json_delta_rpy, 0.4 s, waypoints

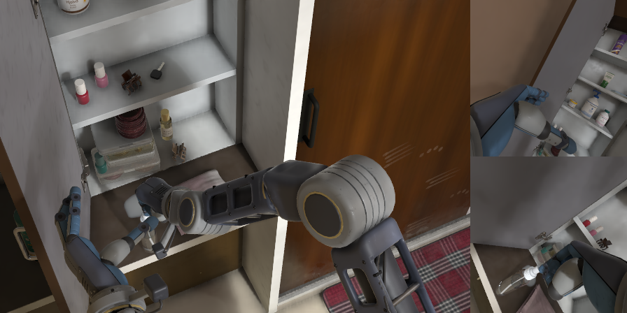R 767 170 145, 21 12 -97, 85 47 24, 0, tips 17 37 68, 15 39 104, 5 36 63, -8 34 55. L 511 232 583, 84 -52 -13, -54 -83 -14, 81, tips 13 10 103, 18 -89 104, 3 -89 105, -11 -90 102. Camera -8 227 1404, 55 -16 -82, -27 -96 1

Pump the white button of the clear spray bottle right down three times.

{"right": {"position": {"x": -2.2, "y": -0.5, "z": -19.2}, "thumb": {"thumb_x": 0.4, "thumb_y": 0.3, "thumb_z": 0.0}, "index": {"index_x": -0.2, "index_y": 1.3, "index_z": 0.5}, "middle": {"middle_x": 0.0, "middle_y": 0.0, "middle_z": -0.1}, "ring": {"ring_x": 0.0, "ring_y": 0.0, "ring_z": -0.1}}, "left": {"position": {"x": -0.3, "y": -0.1, "z": 0.0}, "rotation": {"roll": 0.0, "pitch": -0.1, "yaw": 0.0}}}
